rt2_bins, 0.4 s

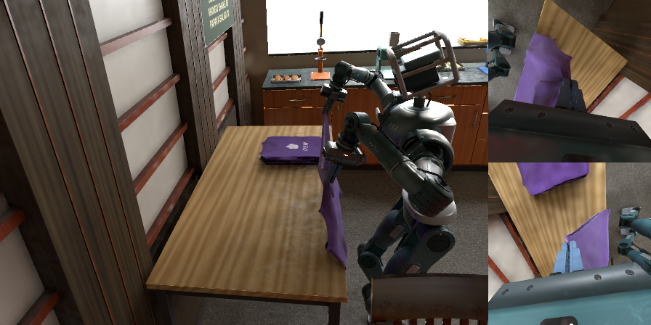R 352 -305 1172, 35 -1 -94, -94 -2 -35, 4. L 351 305 1169, 35 0 -94, 90 26 34, 4. Base. Camera 406 1409 1811, 18 -87 -46, -98 -16 -7

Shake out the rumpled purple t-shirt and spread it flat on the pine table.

0 168 128 110 129 138 128 246 168 128 111 129 138 129 255 128 128 128
